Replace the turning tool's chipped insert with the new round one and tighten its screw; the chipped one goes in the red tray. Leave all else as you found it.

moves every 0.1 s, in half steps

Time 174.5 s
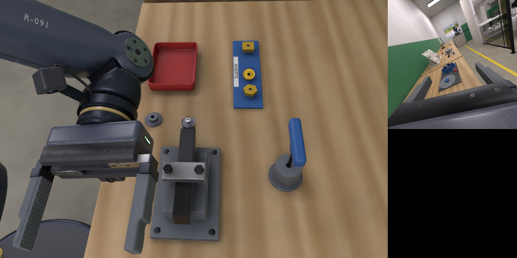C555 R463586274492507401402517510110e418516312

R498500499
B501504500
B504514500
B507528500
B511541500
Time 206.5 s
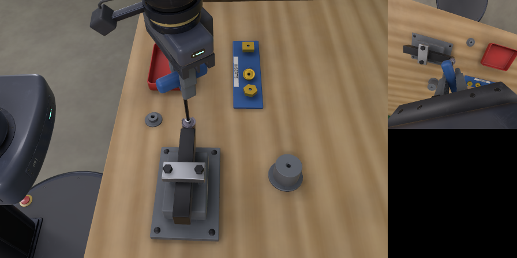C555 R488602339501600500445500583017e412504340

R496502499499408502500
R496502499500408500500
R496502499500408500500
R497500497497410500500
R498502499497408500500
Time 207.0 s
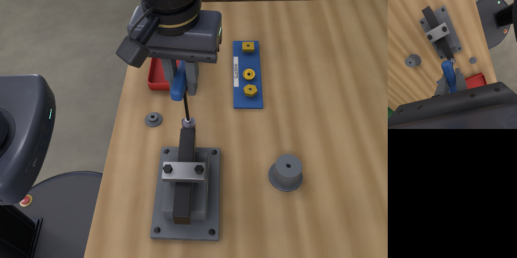C555 R488602339501600501402501521017e412504340

R497502497499408502500
R497502497499408502500
R497502497497410500500
R497502497497408500500
R497502497497408500500
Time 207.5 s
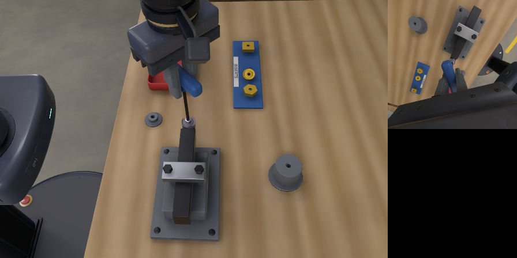C555 R487602339501600500421501438017e412504340

R497502497499410502500
R498502496499416502500
R500502497500450500500
R498502499500484500500
hold
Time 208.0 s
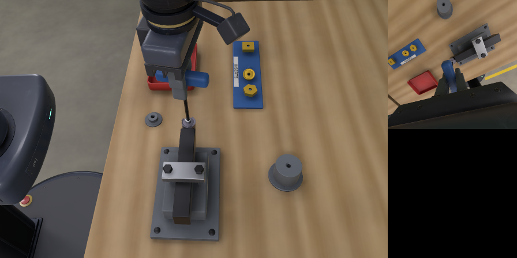C555 R487602338501600500475501403017e411504340

hold
R498488499500508500500
R500476497500520500500
R504470495500546500500
R511476493500574500500
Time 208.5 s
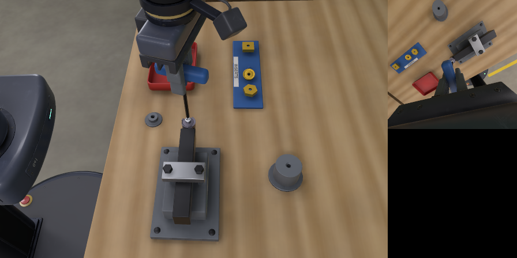C555 R487599338501600500465500406017e410504340

R520484491502596501500
R529494487502604501500
R533500485500606500500
R535500485500608500500
R537500483500608500500
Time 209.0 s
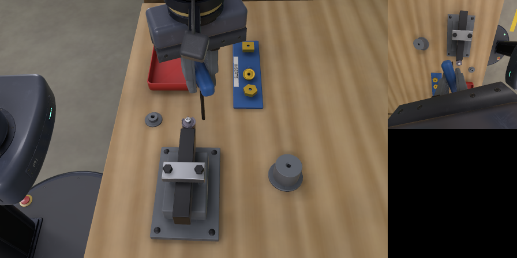C555 R495597335500600500402500481017e417506339

R535502482500608500500
R534502484501608498500
R535502485501608498500
R535500485500606500500
R535500482500608500500
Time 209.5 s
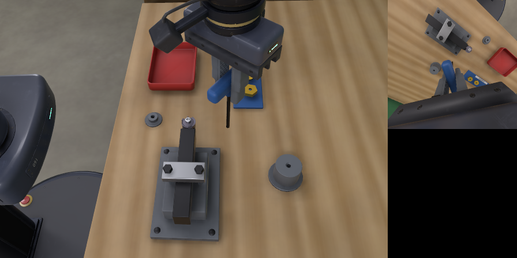C555 R504597331500600500425500566017e426510337

R535502482498610499500
R534502484500608497500
R534502487501608498500
R534502484501606498500
R535506482501608498500
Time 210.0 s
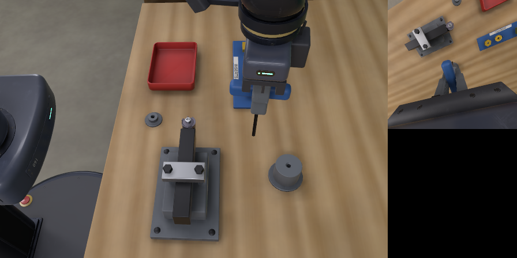C555 R515598326500600499527500596017e434515335

R534508484500608497500
R534510484498610499500
R537514483498608499500
R537528483501606498500
R531540484500594497500
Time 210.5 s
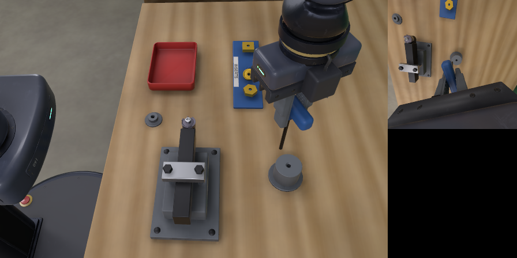C555 R526603322500600499596501528017e444523333

R522548489500566497500
R509552495500536497500
R503552497500516500500
R498546499500506500500
R498542499
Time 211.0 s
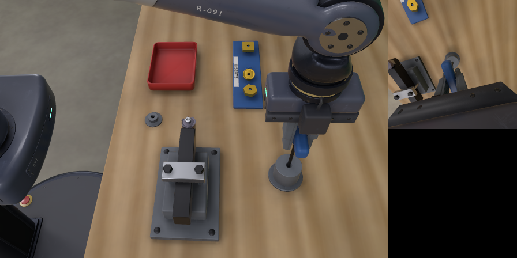C555 R529615321500600499600500494017e450529332

R498532499500500500513
R497518500
R497506500
hold
hold
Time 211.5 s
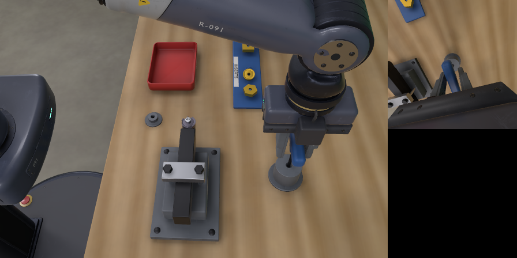C555 R529621321500600499600500493030e451531332

hold
R498496499
R497480500
R496460499
R494436501500508500500
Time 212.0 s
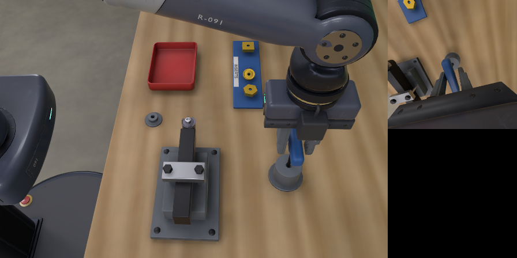C555 R529617321500600498600500493030e450529332

R486426504501520498500
R454450519501548498500
R421488534501574498500
R405508541501588498500
R403516540500586500500
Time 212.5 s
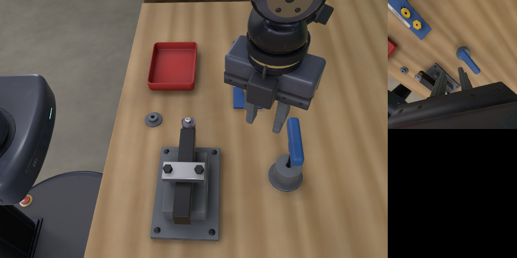C555 R514608327501600499584499445030e436517335

R407520538502582501500
R413522537503578500500
R419526532501570498500
R429530530500558500500
R450528521502540501500
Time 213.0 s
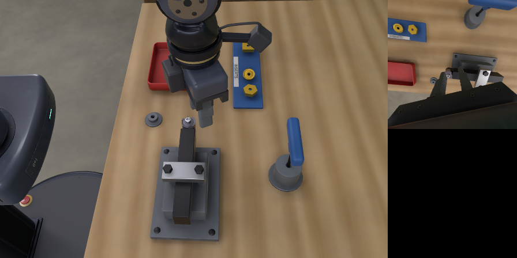C555 R492615337501600499530499405030e422508340

R470520512502522501500
R485512506502510501500
R493504502
R496500499
R498500499500500500500
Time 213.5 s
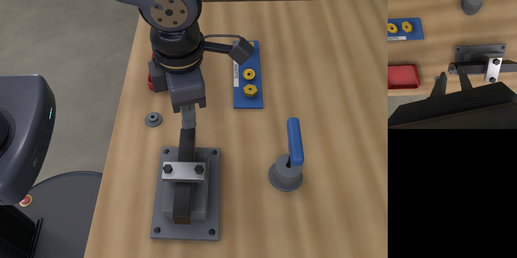C555 R487619338500600500519500402030e421508340

hold
hold
hold
R498506499500500500488
R498514499
R500516500
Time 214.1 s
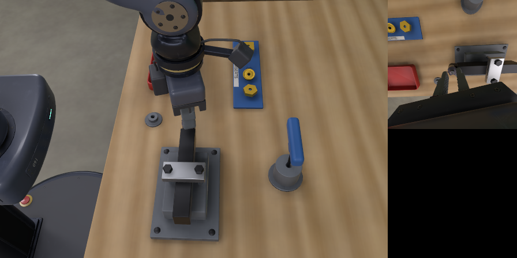C555 R488621338500600500519500402018e422508340

R500512500
hold
hold
R498498499500500500482
R498500499
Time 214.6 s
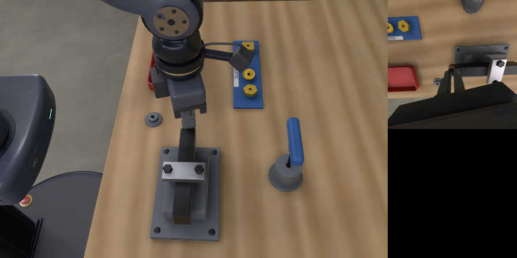C555 R488622338500600500519500402010e423509340

hold
hold
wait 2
R498500499500454500500
R498500499500408500500
R498500499500388500500
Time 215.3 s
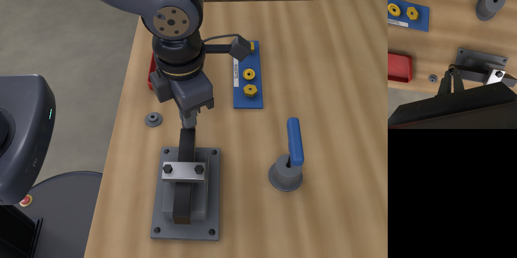C555 R488622338500600500551500414008e423509340

R498500499500390500500
R498500499500388500500
R498500499500390500500
R498500499500390500500
R498500499499390502500
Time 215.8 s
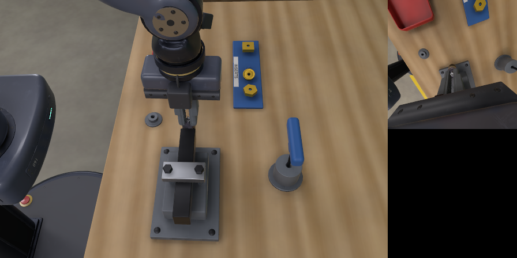C555 R488622338500600500600500491008e423509340

R498500499499390502500
R498500499500388500500
R498500499500392500500
R498500499500388500500
R498500499500388500500
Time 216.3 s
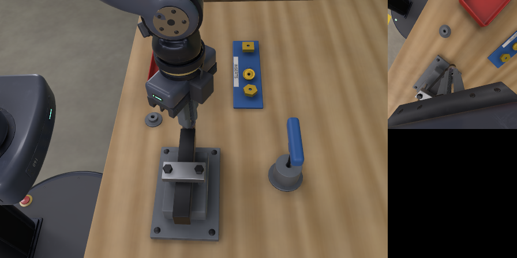C555 R488622338500600500550500587008e423509340

R498500499499390502500
R498500499499390502500
R498500499500390500500
R498500499500390500500
R498500499500388500500
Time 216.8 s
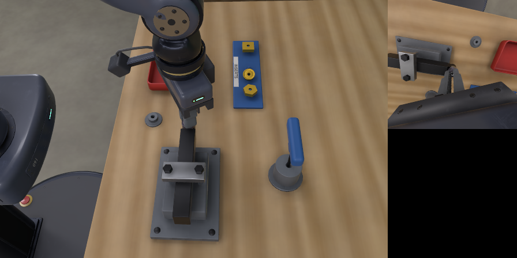C555 R488622338500600500450500587008e423509340

R498500499500390500500
R498500499500390500500
R498500499499390502500
R498500499497390500500
R498500499500390500500
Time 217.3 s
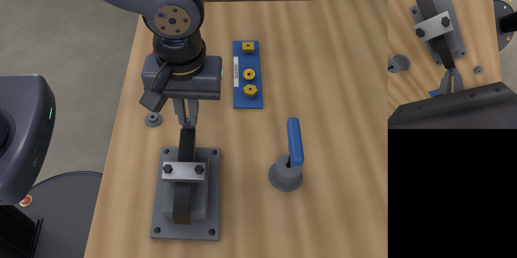C555 R488622338500600499400500500008e423509340

R498500499500392500500
R498500499500388500500
R498500499500388500500
R498500499500390500500
R498500499500406500510
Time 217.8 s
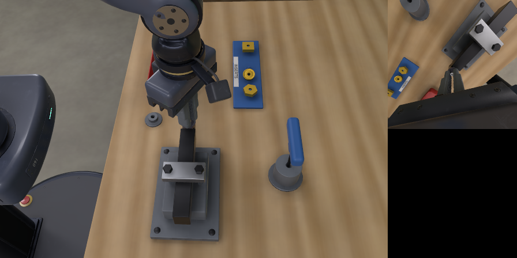C555 R488622338500600499441500420008e422508340

R498500499500482500508
R500500500500564500500
R500500500500602500500
R498500499500610500500
R498498499500610500500
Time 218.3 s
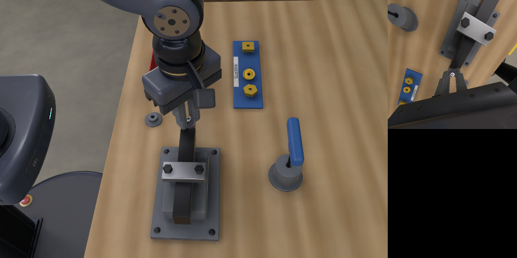C555 R488622338500600499422499437016e423509340

R498498499500612500500
R500498500500610500500
R498500499500612500500
R498500499500612497500
R498500499500610497500
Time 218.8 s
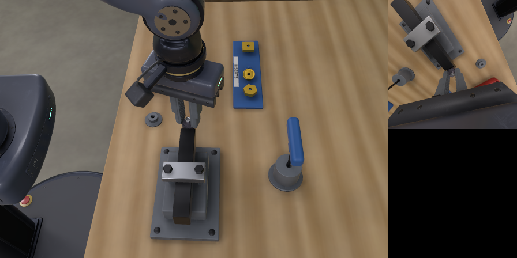C555 R488622338499600499407500537016e423509340

R497498500500610500500
R500498500502610501500
R500500500500610500500
R498500499500608500500
R498500499501610498500
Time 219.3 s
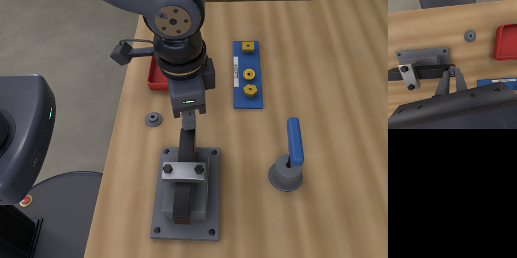C555 R488622338499600499495501600016e423509340

R498498499501610498500
R497498500500610500500
R498498499500610500500
R500500500500612500500
R498500499501610498500
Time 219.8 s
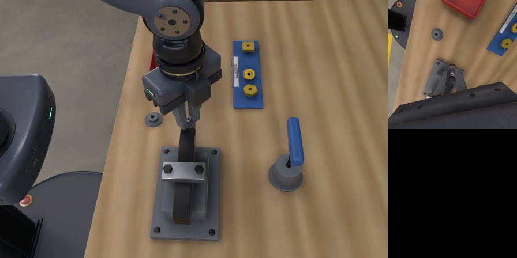C555 R488622338499600500584501555016e423509340

R498500499501610498500
R498498499500610500500
R500498500500610500500
R500500500498610499500
R498500499500612500500
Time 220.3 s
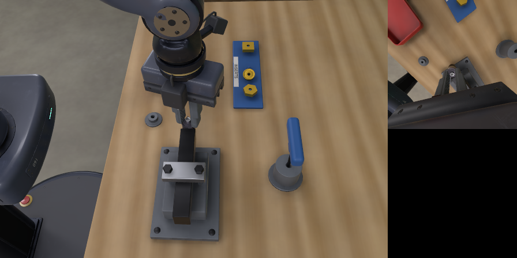C555 R488622338500600500589500455016e423509340

R497500500501610498500
R498498499501610498500
R498498499500604500500
R500498500500564500500
R500500500500522500500
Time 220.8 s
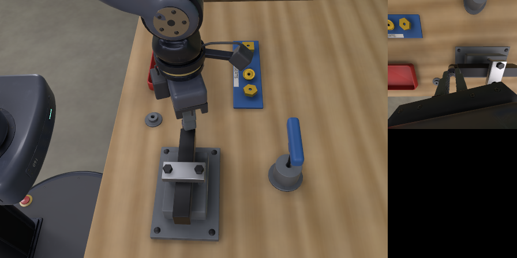C555 R488622338500600500523500403016e423509340

R498500499
R498500499500498500484
hold
hold
hold
